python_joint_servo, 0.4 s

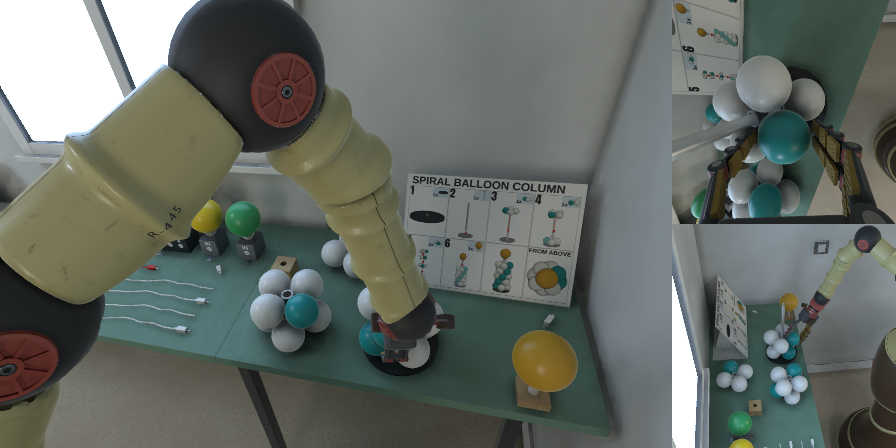R joints 14 40 14 109 -85 -28 -53, 640 -17 123, 40 38 -83, -66 -51 -55, 89. Torso joints 339. Camera 192 -329 822, 57 56 -60, 63 -77 -10
arm.servo_j([0.243, 0.696, 0.241, 1.905, -1.492, -0.489, -0.920])
arm.gripper.move(0.089)
torso.move(0.339)

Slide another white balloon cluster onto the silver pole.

arm.servo_j([0.245, 0.558, 0.266, 2.020, -1.431, -0.488, -0.950])
